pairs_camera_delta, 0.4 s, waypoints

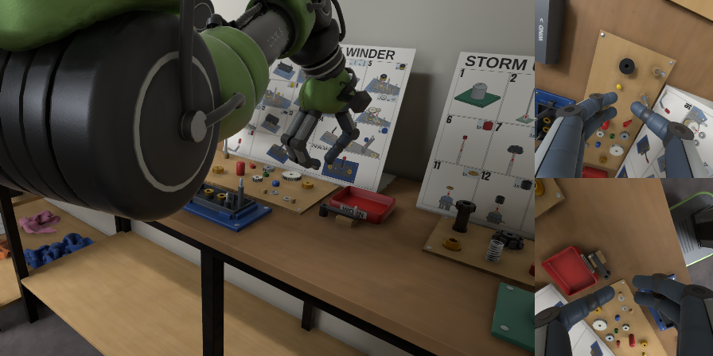R 83 -20 578, -5 93 37, -84 16 -52, 21, tips 0 -20 129, 12 18 130, -12 19 130. L -137 -134 839, -5 93 35, 35 -31 88, 17, tips 0 18 145, 12 -17 147, -12 -16 147. Base. Camera 302, 5 -93 -37

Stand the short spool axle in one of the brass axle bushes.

R: position x=+0 y=+0 z=+0 grip=-1 thumb thumb_x=+0 thumb_y=+0 thumb_z=+0 index index_x=+0 index_y=+0 index_z=+0 middle middle_x=+0 middle_y=+0 middle_z=+0 | L: position x=-13 y=-5 z=+76 rotation rx=+1.0 ry=-1.0 rz=-0.5 grip=-1 thumb thumb_x=+0 thumb_y=+0 thumb_z=-1 index index_x=+0 index_y=+1 index_z=+0 middle middle_x=+0 middle_y=+0 middle_z=+0 | base forward=+0 left=+0 turn_left=+0.0
